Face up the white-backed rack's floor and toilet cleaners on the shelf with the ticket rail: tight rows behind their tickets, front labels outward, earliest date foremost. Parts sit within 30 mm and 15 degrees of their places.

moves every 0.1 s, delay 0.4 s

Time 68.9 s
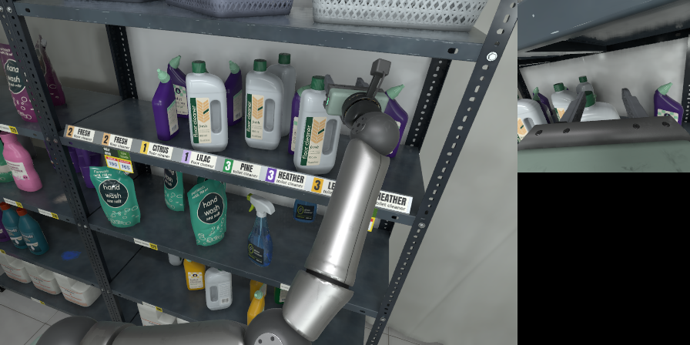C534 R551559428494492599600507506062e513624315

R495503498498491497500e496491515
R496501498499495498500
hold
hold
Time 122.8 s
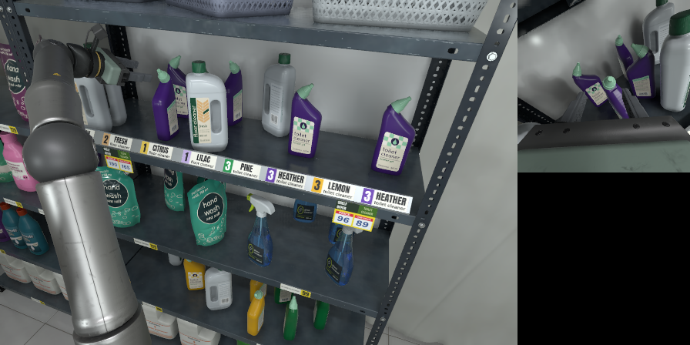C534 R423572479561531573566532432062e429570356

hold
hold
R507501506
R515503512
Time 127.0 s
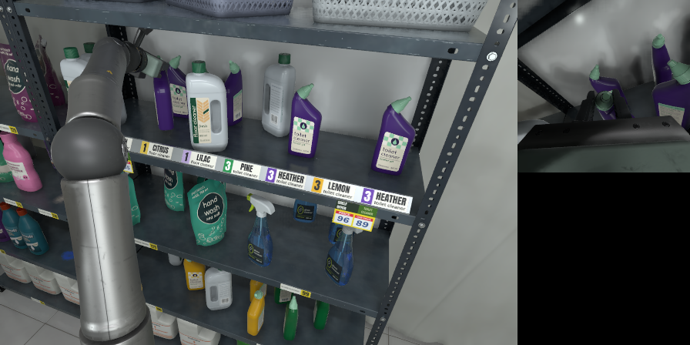C534 R432569492517530594589535472029e444565351

R497493483500485499500
R497493480500485500500
R500493476500484500500
R503494473500484499500
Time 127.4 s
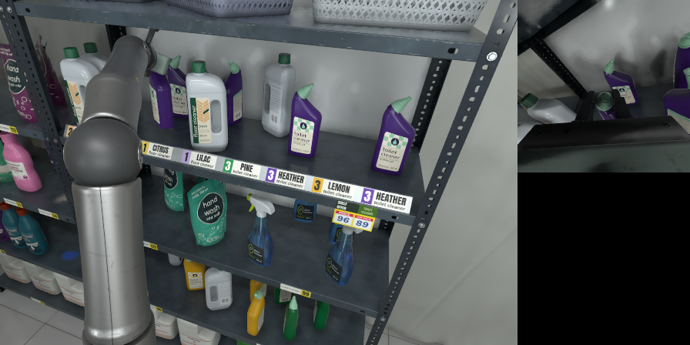C534 R429566489491529595593536498029e452563345

R505494471500486499500
R507496471499488500500
R511498470499489500500
R515499468500490500500
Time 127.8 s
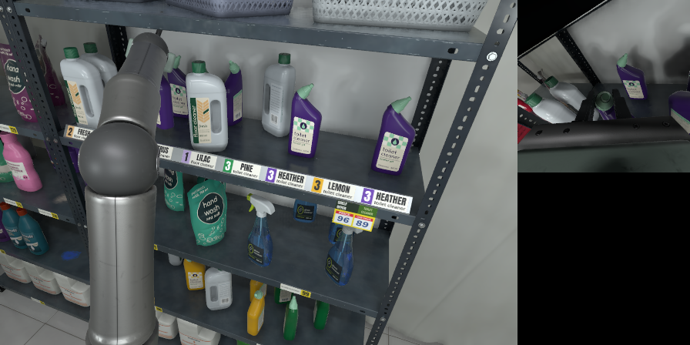C534 R429563480469529590591536520029e460561339

R518500467500491500500
R521500468500492500500
R527500470500494500500
R533500473500495500500
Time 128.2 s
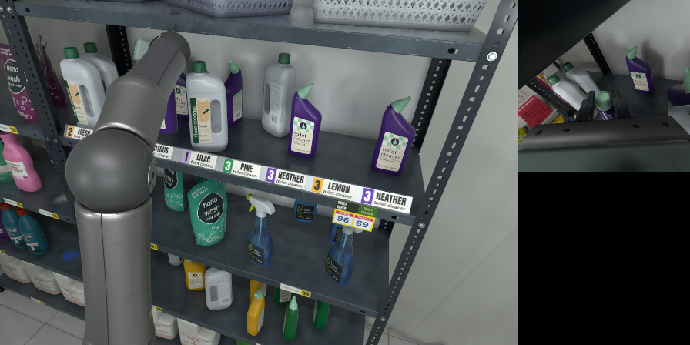C534 R433562467453530583586536536029e459560329

R538500476500495500500
R544501481500495500500
R547502487
R549503492500498500500
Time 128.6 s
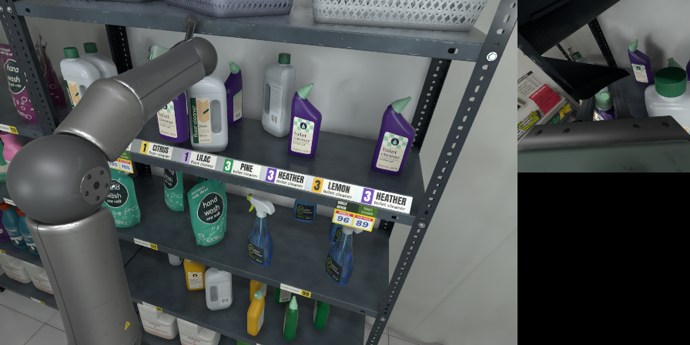C534 R443562454444529577582536546029e448559324

R550504497
R552505500500499500500
R552507502
R550508502
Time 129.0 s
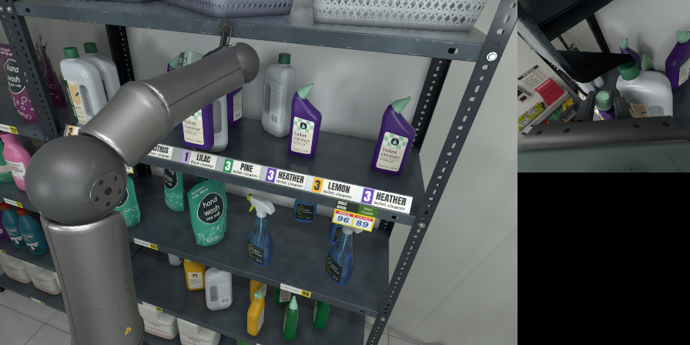C534 R462563447439529574579536550029e455559324

R550510502
R550511502
R551511502500499500500
R550511502
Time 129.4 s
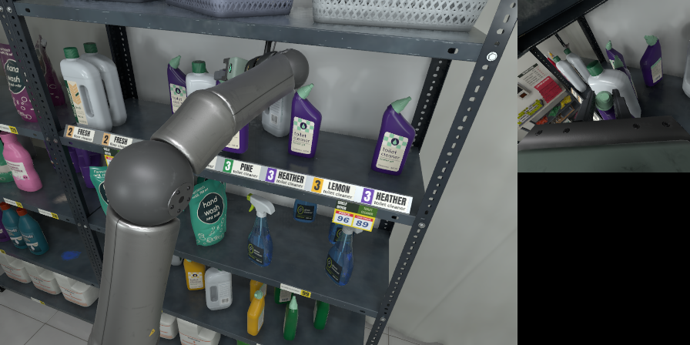C534 R485565447438529573578535552029e475562328

R546510502
R540508502
R530508502
R520509502
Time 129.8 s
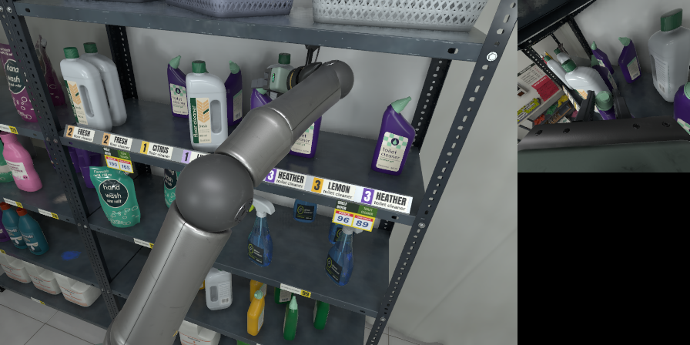C534 R507570449438530572578535552029e493570334

R509507501
R502505500
R500503500
hold
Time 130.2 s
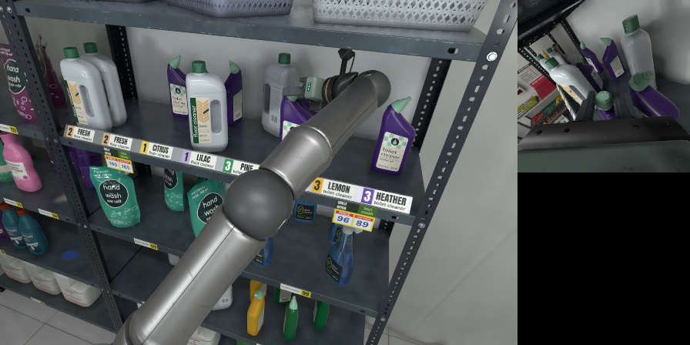C534 R525575451437530572577535553029e505580341

R500501500
hold
hold
hold
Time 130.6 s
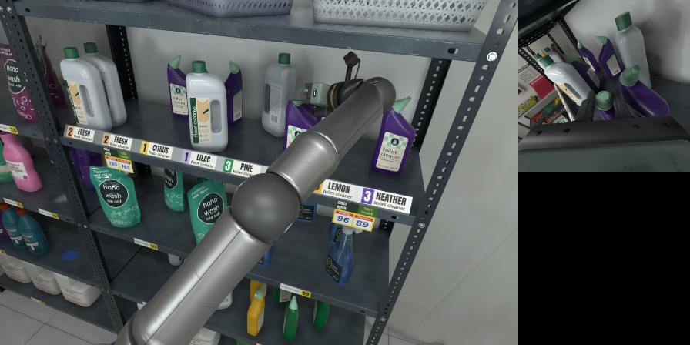C534 R528578451437529572577535553029e507581342

R500499500500500500500
hold
hold
hold
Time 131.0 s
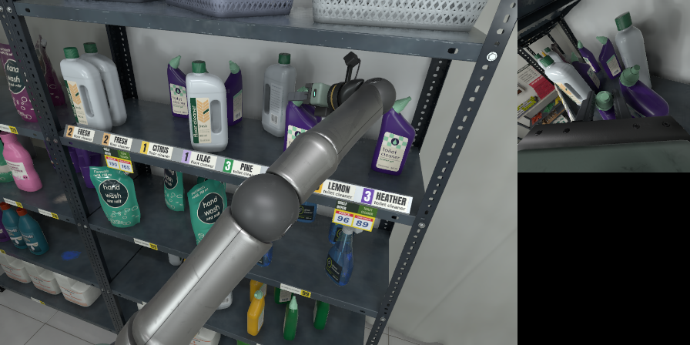C534 R528578451437529572577535553029e507581342

hold
hold
hold
hold
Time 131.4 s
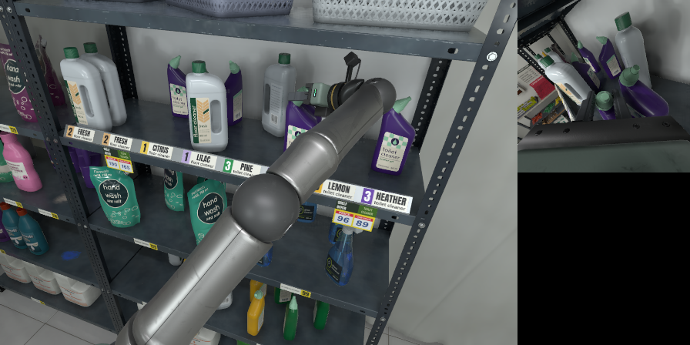C534 R528578451437529572577536553029e507581342

R500500500500500500522
hold
hold
hold
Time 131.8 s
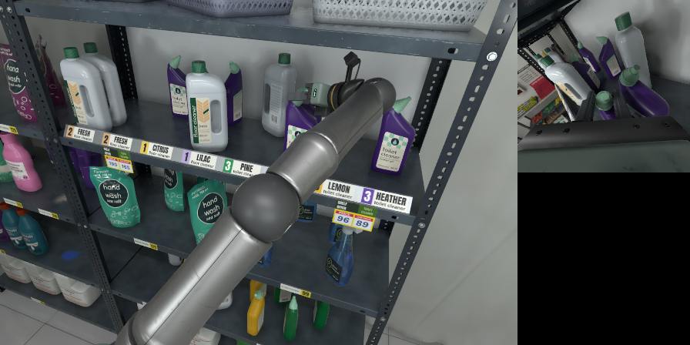C534 R528578451437529572577536553029e507581342

hold
R501498501
R502496501
R505496496
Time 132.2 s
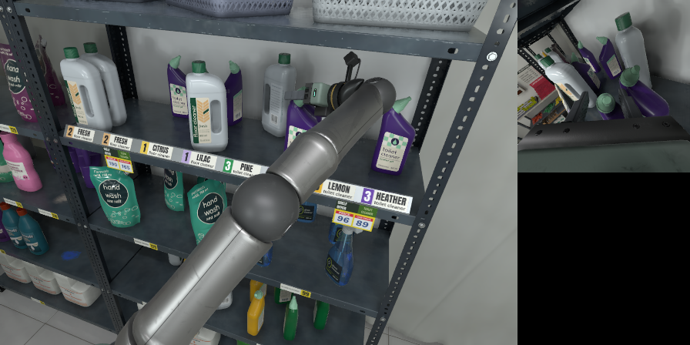C534 R528578451437529572577536553051e507581342

R509495489
R513494485
R514494484
R509493482501499499500
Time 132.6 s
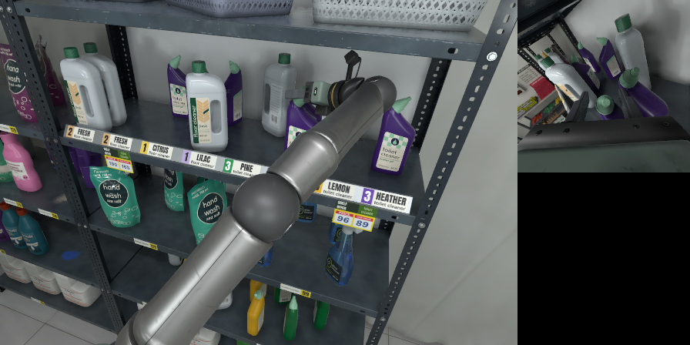C534 R528577452437529572577536553051e508582343

R501491481502499499500
R492490483503499499500
R485492486503498498511
R479491491503497498500
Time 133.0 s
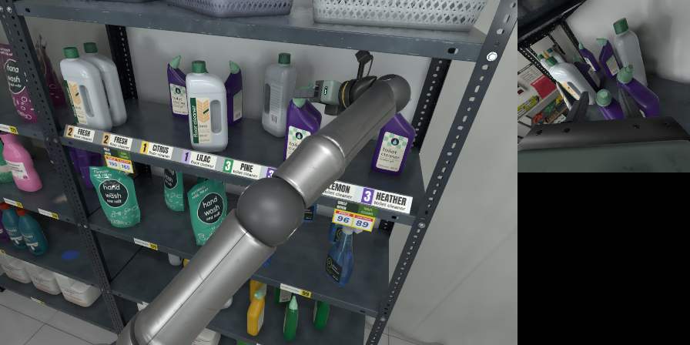C534 R533574446437529572577536552051e510583341

R475491496504497498500
R471492501505497498500
R468492505506496498500
R463492512507495497500
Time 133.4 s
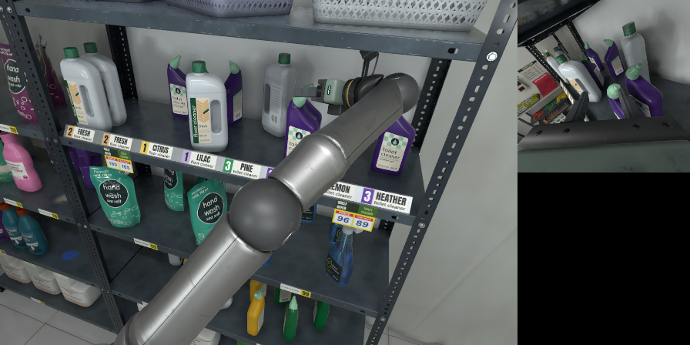C534 R531571438437527572577532556062e506578334

R459493517507495497500
R456494519507495497500
R456495521508495497500
R456495522508495498500
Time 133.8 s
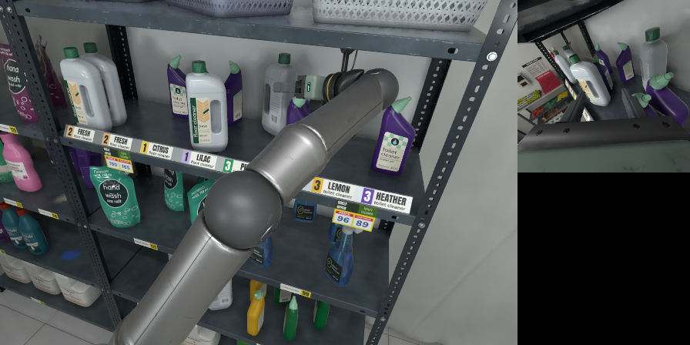C534 R518567438434524571575525562062e499572330

R456495522508495498500
R457496521508496498500
R462497519507497498500
R471497514506498498500
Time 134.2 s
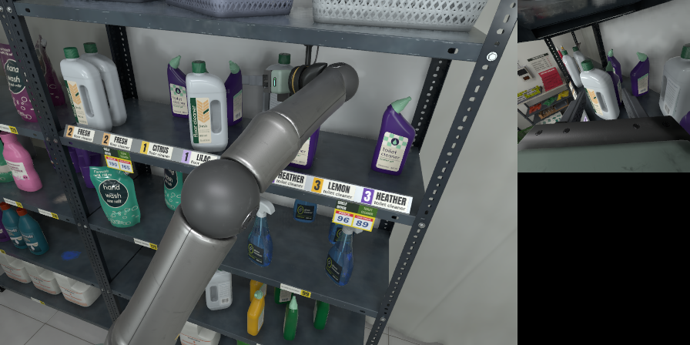C534 R499564446429518568570514570062e492569331

R481498509504498499500
R491499504
hold
hold
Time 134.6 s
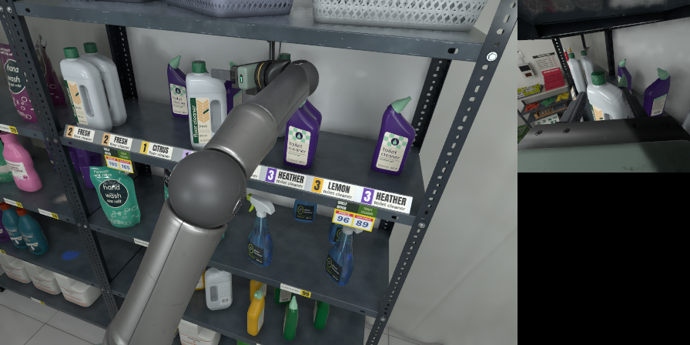C534 R480562454425512565566503575062e488567334

hold
R493499507
R485498514
R480500519
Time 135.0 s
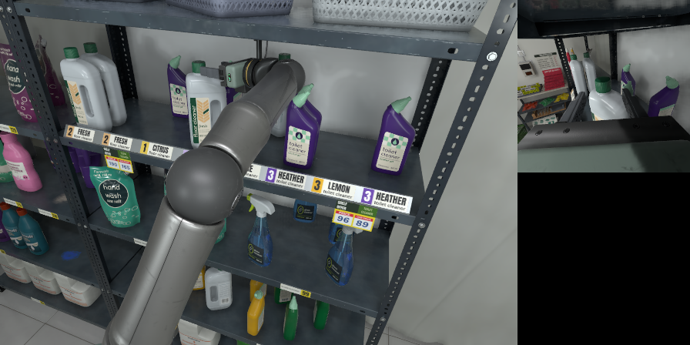C534 R474562457424511564564500576062e487567335

R478501520
R481503518
R485504514
R491504508
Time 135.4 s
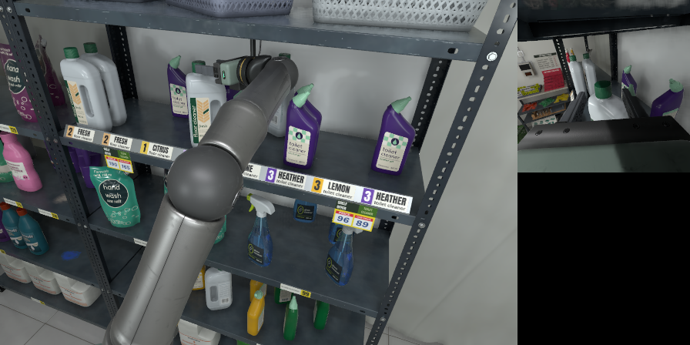C534 R470561461424511564564500576062e487568337

R496504504
hold
hold
R500500500500500500460
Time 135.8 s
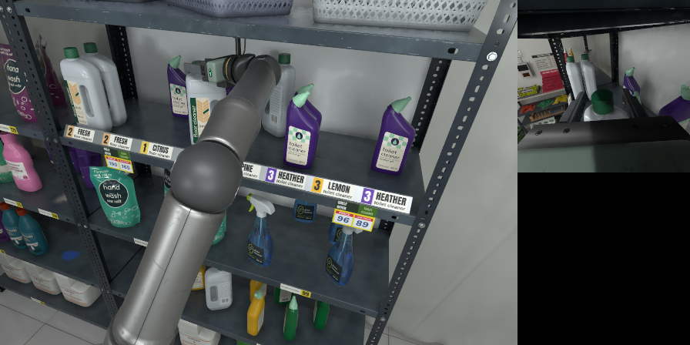C534 R462563467424511564564500577062e486569342

R500500500500500500460
R500500500500500500460
R500500500500500500490
R501499500500500500490
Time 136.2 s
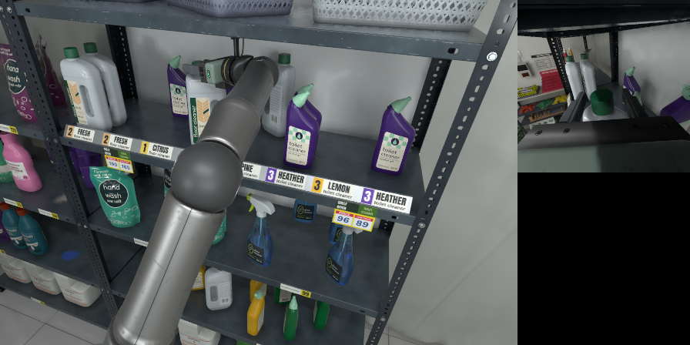C534 R461563468424511564565500576062e486569343

R501494500500500500490
R501489500
R499489499
hold
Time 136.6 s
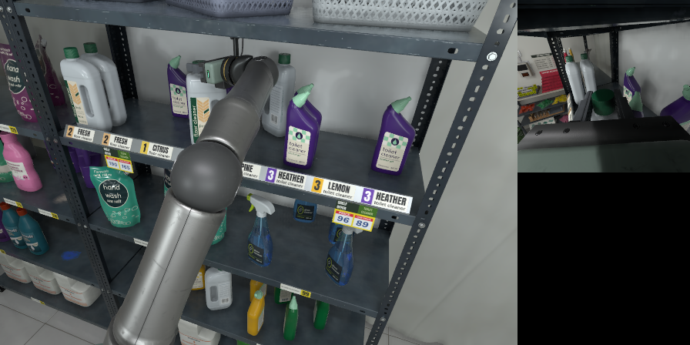C534 R461563468424511564564500576035e486569343

R500496499
hold
hold
hold
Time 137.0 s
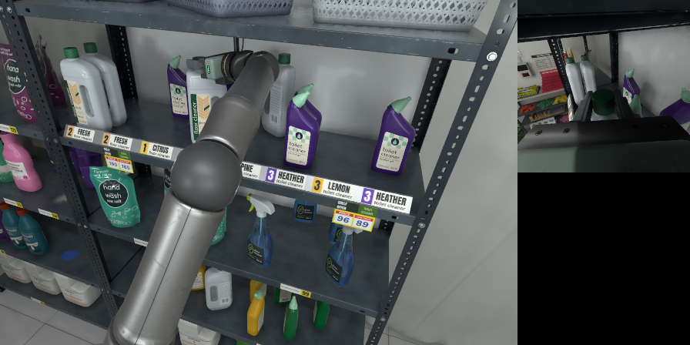C534 R461561468424511564564500576035e486569343

hold
hold
hold
R499498499
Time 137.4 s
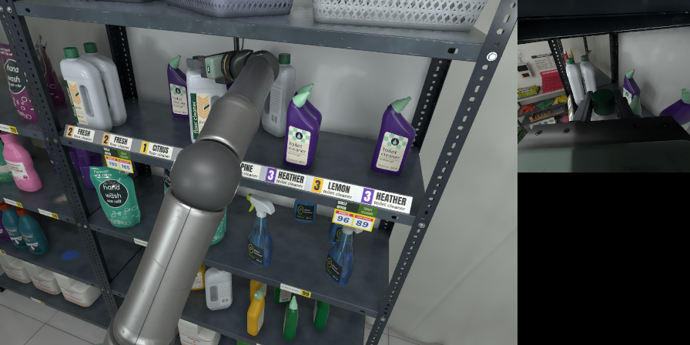C534 R461560468424511564564500576035e486569343

hold
hold
hold
R494498499500503500500
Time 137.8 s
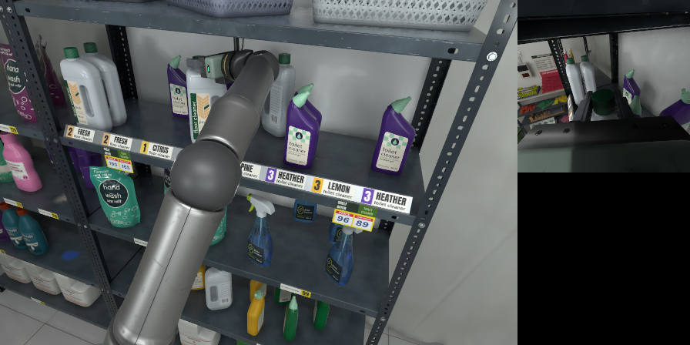C534 R461560468424511564564500576035e486569343

R487496500500506500500
R477494501500509500500
R472495504500513501500
R467495508500514500500
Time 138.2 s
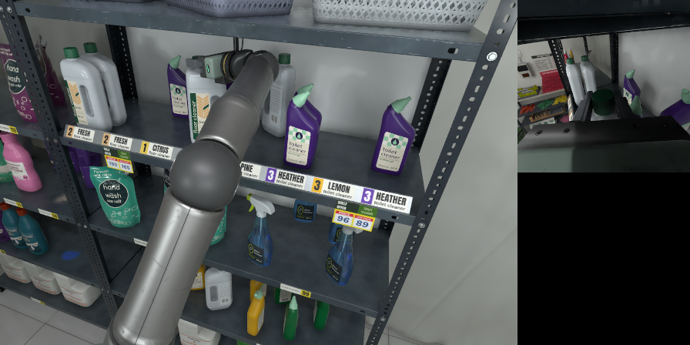C534 R461560468424511565565500576035e486569343

R465495513500514500500
R466495520499514500500
R466496523499514499500
R467496524498513499500
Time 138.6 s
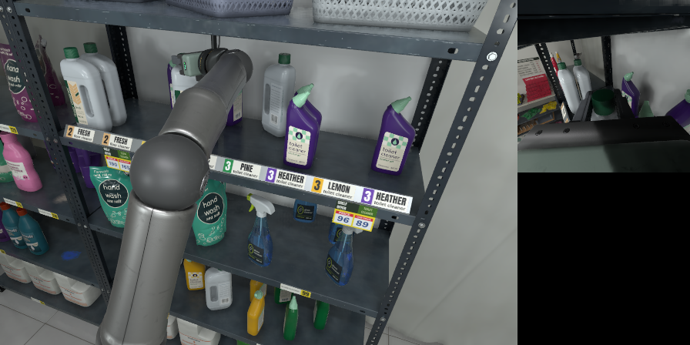C534 R450559469436511576576501564035e475564337

R469496524498512499500
R472496522499510499500
R474497521500508500500
R474498523501506500500
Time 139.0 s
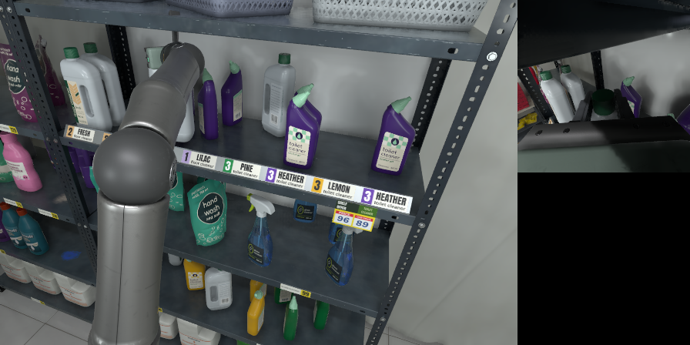C534 R434558478453513588588501547035e465562336

R472500526502505500500
R471503527502502500500
R471504526503499500500
R479506522502498500500
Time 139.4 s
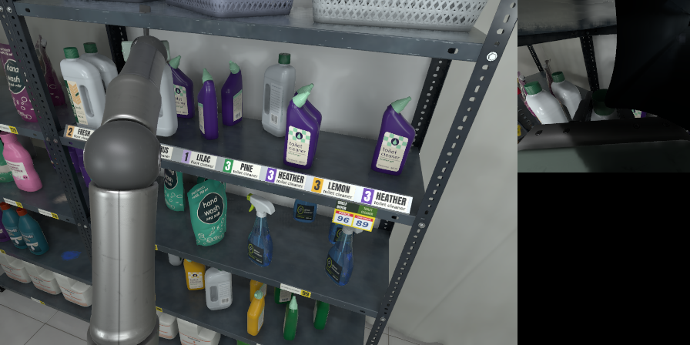C534 R421557488466515593594501534035e458563344

R486507515502498500500
R493506507501498500500
R498504501
R501502499
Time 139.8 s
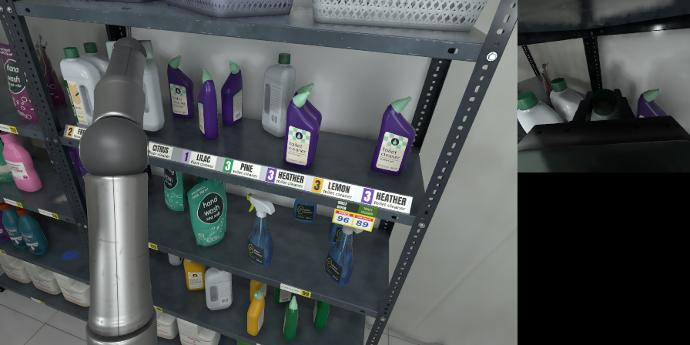C534 R408560499468511594595501533035e450567356

R501500499
R500499499
hold
hold
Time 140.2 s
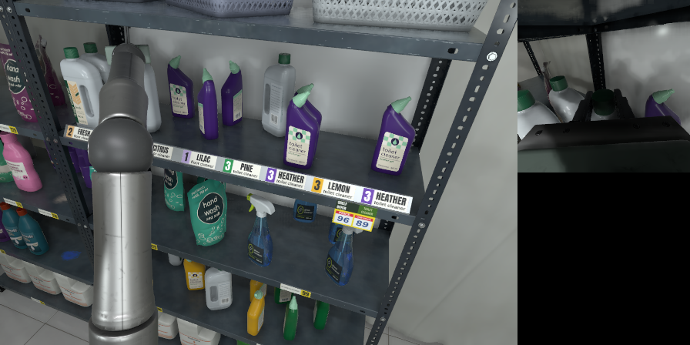C534 R405563503466511593594501535035e450570361

hold
R500500499500500500522
hold
hold
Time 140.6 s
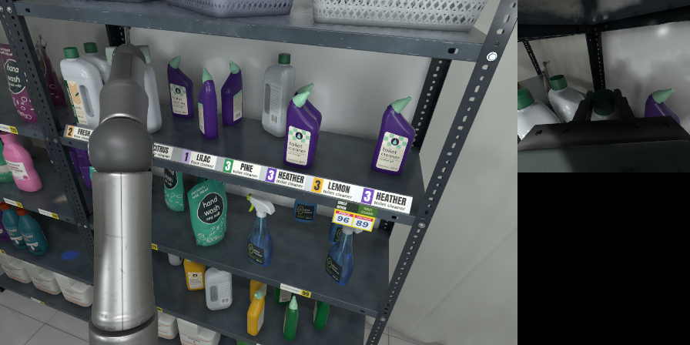C534 R405563502466511593594500535035e450570361

hold
R500501501
R500497500
R501496498
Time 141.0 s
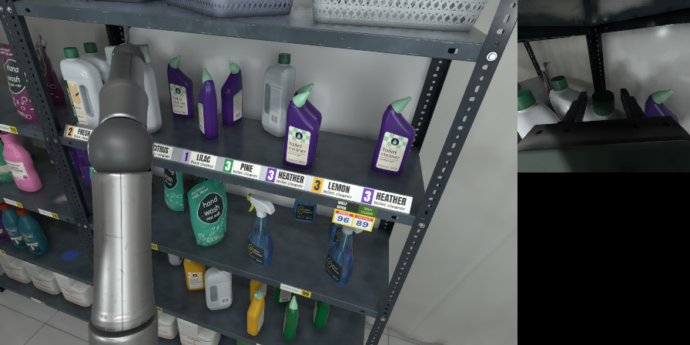C534 R405562502466510593594500535057e450570361

R503496490
R506497482
R508497477
R510499478501500500500
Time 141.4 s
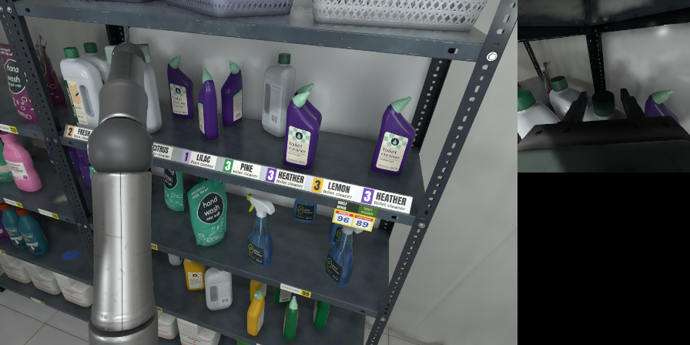C534 R405562502465511593594500535057e450570361

R513501482504501501500
R516503486506501503505
R518503490505500503500
R520501492504499502500
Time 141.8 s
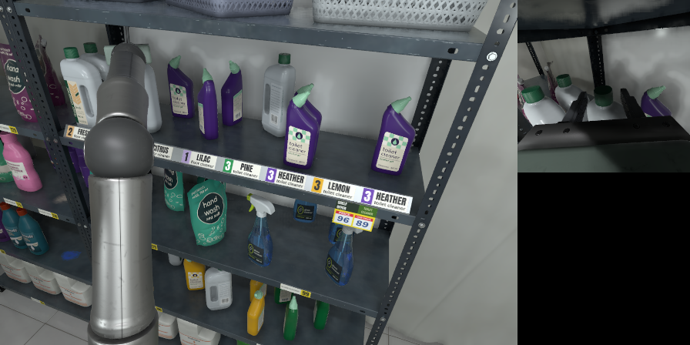C534 R408561494466510593594500535057e453566354

R520502493504496502500
R528502492503492503500
R538501490502488503500
R543500488499485502500
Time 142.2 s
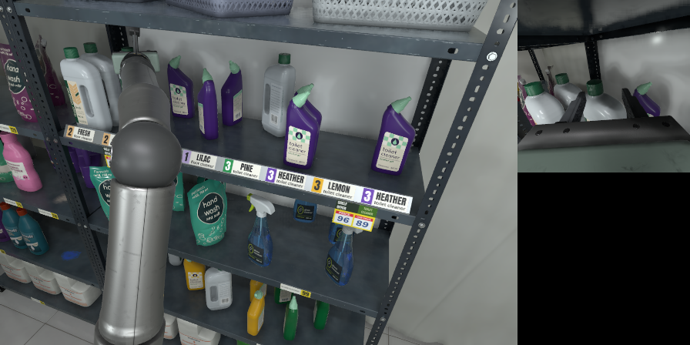C534 R416562489466502594594501534062e464565348

R546499488496483501500
R547501488494482501500e548539508
R548503489492482500500e535534511
R543505492491484499500e519524513
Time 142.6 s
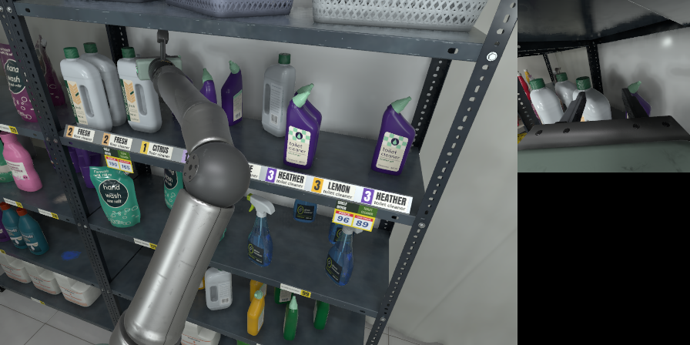C534 R430563485454498589589503546062e489573350

R537507494490487498500e508516515
R533509496490489498500e501513517
R532511498490490498500
R531515499489491498500
